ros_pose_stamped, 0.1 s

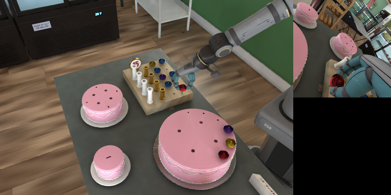R 345 -334 914, 0 -1 -100, 71 -70 1, 24, tips 13 21 104, 20 57 105, 6 57 105. Base. Camera 885 158 1571, -42 -57 -70, -79 61 -2
pose: {position: {x: 0.3450, y: -0.3336, z: 0.9137}, orientation: {x: 0.922, y: 0.387, z: -0.003, w: 0.005}}
gripper: {position: 0.0237}
thumb: {thumb_x: 0.0129, thumb_y: 0.0209, thumb_z: 0.1043}
index: {index_x: 0.0199, index_y: 0.0573, index_z: 0.1053}
middle: {middle_x: 0.0057, middle_y: 0.0571, middle_z: 0.1054}
base: {forward: 0.0000, left: 0.0000, turn_left: 0.000}

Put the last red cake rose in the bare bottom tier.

pose: {position: {x: 0.3708, y: -0.2835, z: 0.9165}, orientation: {x: 0.912, y: 0.411, z: -0.003, w: 0.002}}
gripper: {position: 0.0089}
thumb: {thumb_x: 0.0138, thumb_y: 0.0336, thumb_z: 0.1014}
index: {index_x: 0.0190, index_y: 0.0514, index_z: 0.1040}
middle: {middle_x: 0.0055, middle_y: 0.0507, middle_z: 0.1032}
